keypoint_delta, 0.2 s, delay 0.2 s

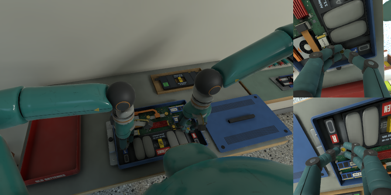R 170 550 331, -1 100 0, -100 -1 -4, 5, tips 0 -12 145, 12 11 147, -12 10 147. L -58 546 274, 0 100 0, -15 0 -99, 3, tips 0 12 146, 12 -7 147, -12 -8 147. Base. Camera 592, 1 76 65, 100 -2 0

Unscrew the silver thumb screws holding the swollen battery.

R500500500494500500505500500t500505498i500496499m500498499 L500501500500500504499500495t500492497i500505497m500503498 B500500500
